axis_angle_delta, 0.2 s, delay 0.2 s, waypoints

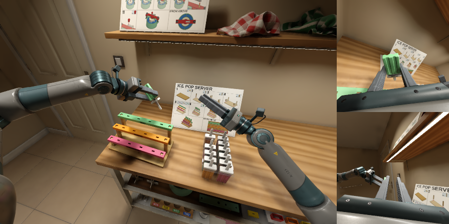R 648 -6 1198, 43 85 30, 90 -36 -26, 26. L 694 254 1147, 70 -47 -54, -1 -76 65, 46. Base. Head 14 37. Camera 140 23 1490, 77 20 -60, 25 -97 0

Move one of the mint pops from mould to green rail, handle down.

right position: 0.0 0.0 0.0; rotation: -0.89 -0.38 0.26 0.5
left position: -3.4 11.5 -1.3; rotation: 0.94 -0.33 0.00 35.0; gripper: 4.2
base: -0.1 0.0 0.0
head: 0.0 0.1
